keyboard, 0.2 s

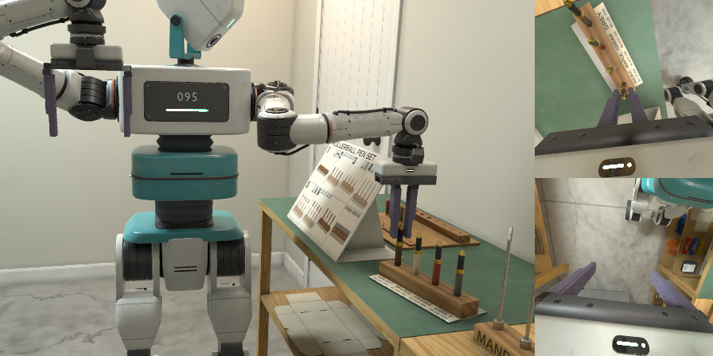R -347 135 1039, 0 100 0, 98 0 20, 128. L 321 366 1164, 0 100 0, -99 0 -13, 21. Base. Camera 486, 1 21 98, 100 -3 0

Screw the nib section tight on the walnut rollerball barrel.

L> q23
